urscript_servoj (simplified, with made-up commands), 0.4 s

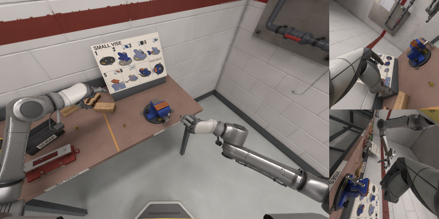R joints 12 51 -50 111 -11 25 -17, 517 -91 148, 79 59 -18, -51 79 35, 0, tips 22 48 87, 19 52 135, 7 47 80, -11 44 72. L joints 5 36 16 116 -110 63 137, 561 297 224, 54 -12 -83, -57 67 -47, 55, tips 11 -2 134, 17 -100 135, 6 -47 80, -11 -43 71. Torso joints 729. Base. Camera 131 0 661, 65 -1 -76, -1 -100 0
right: servoj([0.2028, 0.8887, -0.8687, 1.9387, -0.1923, 0.4370, -0.2922])
right: rq_move(255)
right: set_thumb([0.022, 0.048, 0.087])
right: set_index([0.019, 0.052, 0.135])
right: set_middle([0.007, 0.047, 0.080])
right: set_ring([-0.011, 0.044, 0.072])
left: servoj([0.0915, 0.6359, 0.2718, 2.0232, -1.9211, 1.0909, 2.3844])
left: rq_move(120)
left: set_thumb([0.011, -0.002, 0.134])
left: set_index([0.017, -0.100, 0.135])
left: set_middle([0.006, -0.047, 0.080])
left: set_ring([-0.011, -0.043, 0.071])
set_torso([0.729])
set_base([0.000, 0.000, 0.0000])

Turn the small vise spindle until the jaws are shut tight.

halt
